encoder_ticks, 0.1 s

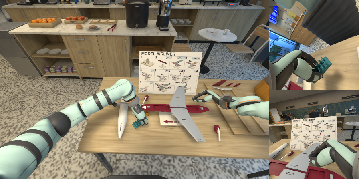R joints 59 90 -88 104 34 9 108, 487 -315 170, 13 76 -64, 98 -17 0, 0, tips 12 35 103, 18 42 106, 4 41 105. L joints 56 20 -52 79 119 -100 -56, 406 -32 96, 11 -13 -99, 78 63 1, 25, tips 12 -19 105, 18 -56 106, 4 -57 105. Torso joints 318. Base. Head 0 42. Camera 106 -2 630, 70 0 -71, 0 -100 0
2720,3069,1045,3236,2438,2153,3282,0,12,35,103,18,42,106,4,41,105,2686,2272,1457,2951,3405,914,1411,25,12,-19,105,18,-56,106,4,-57,105,318,0,0,2048,2048,2526

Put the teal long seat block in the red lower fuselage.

2721,3069,1044,3235,2437,2153,3283,0,13,38,102,18,40,105,4,40,104,2668,2297,1458,3031,3347,981,1520,10,14,-30,103,18,-48,104,4,-54,104,318,0,0,2048,2048,2525
